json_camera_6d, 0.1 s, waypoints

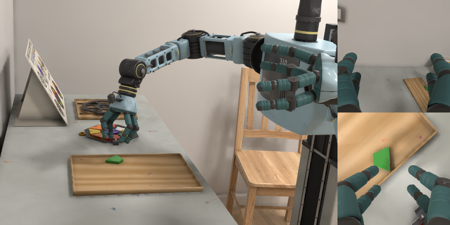R -167 77 1518, -23 97 -3, -87 -20 45, 46, tips 19 -31 131, 19 31 131, -19 31 131, -19 -31 131. L 168 -64 820, -98 -6 21, 20 -57 79, 112, tips 19 66 131, 19 -66 131, -19 -66 131, -19 66 131. Base. Camera 585, 7 -96 -28
{"right": {"position": [-0.167, 0.077, 1.518], "rotation": [-0.430, -0.133, -0.893, -0.872, -0.195, 0.449], "gripper": 0.046, "thumb": [0.019, -0.031, 0.131], "index": [0.019, 0.031, 0.131], "middle": [-0.019, 0.031, 0.131], "ring": [-0.019, -0.031, 0.131]}, "left": {"position": [0.168, -0.064, 0.820], "rotation": [-0.071, -0.816, -0.574, 0.204, -0.575, 0.792], "gripper": 0.112, "thumb": [0.019, 0.066, 0.131], "index": [0.019, -0.066, 0.131], "middle": [-0.019, -0.066, 0.131], "ring": [-0.019, 0.066, 0.131]}, "base": [0.000, 0.000, 0.000]}

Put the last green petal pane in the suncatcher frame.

{"right": {"position": [-0.169, 0.108, 1.464], "rotation": [-0.422, -0.129, -0.897, -0.877, -0.192, 0.440], "gripper": 0.046, "thumb": [0.019, -0.031, 0.131], "index": [0.019, 0.031, 0.131], "middle": [-0.019, 0.032, 0.131], "ring": [-0.019, -0.031, 0.132]}, "left": {"position": [0.168, -0.064, 0.820], "rotation": [-0.069, -0.816, -0.573, 0.205, -0.574, 0.793], "gripper": 0.112, "thumb": [0.019, 0.066, 0.131], "index": [0.019, -0.066, 0.131], "middle": [-0.019, -0.066, 0.131], "ring": [-0.019, 0.066, 0.131]}, "base": [0.000, 0.000, 0.001]}
